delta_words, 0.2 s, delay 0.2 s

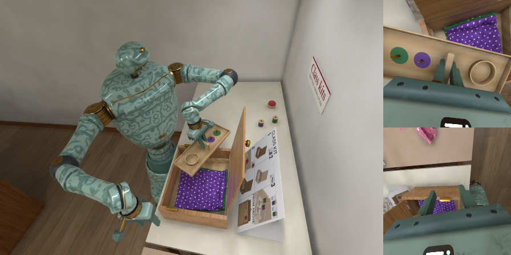R -259 721 250, 15 99 -2, -99 15 7, 55. L -42 761 632, 22 96 -17, -64 1 -76, 14. Base. Camera 959, -10 70 70, 99 14 0

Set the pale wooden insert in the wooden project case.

R right 0 L right 1 down 9 near 91 ccw 17 close 13 B500500500
